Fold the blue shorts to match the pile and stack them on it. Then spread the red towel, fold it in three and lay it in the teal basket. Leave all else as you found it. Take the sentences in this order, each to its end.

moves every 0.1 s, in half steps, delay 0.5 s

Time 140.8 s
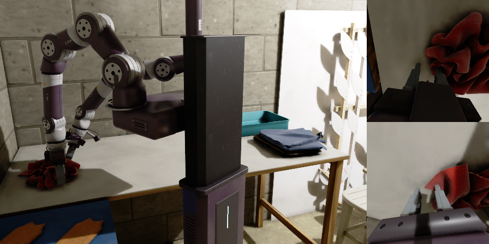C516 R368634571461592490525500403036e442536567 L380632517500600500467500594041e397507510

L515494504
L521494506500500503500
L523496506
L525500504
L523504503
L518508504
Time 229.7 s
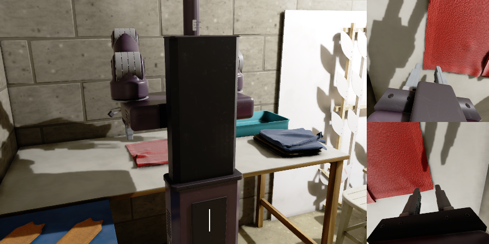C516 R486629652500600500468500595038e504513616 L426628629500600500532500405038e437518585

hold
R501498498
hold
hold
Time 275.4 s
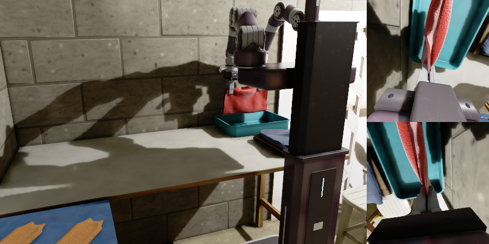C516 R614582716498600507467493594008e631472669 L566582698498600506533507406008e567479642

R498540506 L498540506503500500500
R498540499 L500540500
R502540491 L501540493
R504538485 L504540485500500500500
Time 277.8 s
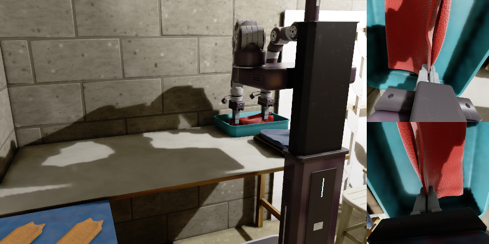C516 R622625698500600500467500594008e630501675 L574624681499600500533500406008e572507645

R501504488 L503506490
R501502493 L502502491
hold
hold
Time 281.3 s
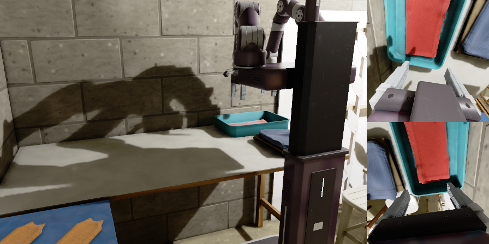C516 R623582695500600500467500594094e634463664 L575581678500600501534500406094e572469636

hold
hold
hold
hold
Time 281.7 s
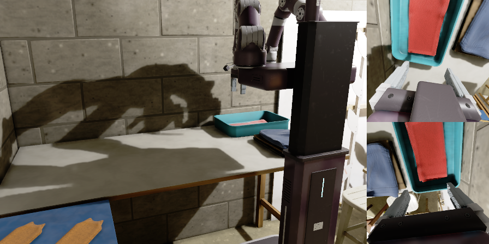C516 R623577695500600500467500594094e634459661 L575576679500600500534500406094e572465634

hold
hold
hold
hold
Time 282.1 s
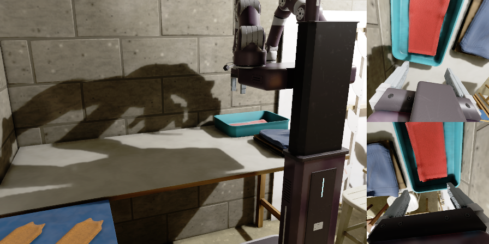C516 R623577695500600500467500594094e634459661 L575576679500600500534500406094e572465634

hold
hold
hold
hold
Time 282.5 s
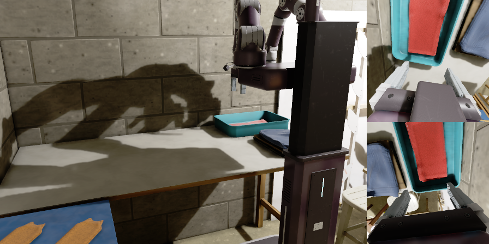C516 R623577695500600500467500594094e634459661 L575576679500600500534500406094e572465634

done
